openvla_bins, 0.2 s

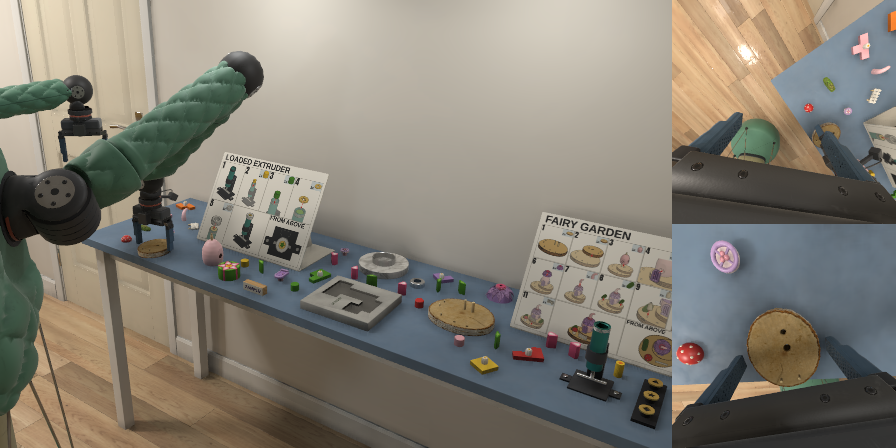R -567 59 1933, -2 93 37, 91 17 -37, 110. L -781 -208 1931, -2 93 36, 99 -4 16, 110. Base. Camera 795, 2 -93 -36

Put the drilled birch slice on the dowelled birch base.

128 134 131 128 128 128 255 128 128 128 128 128 128 255 128 128 128
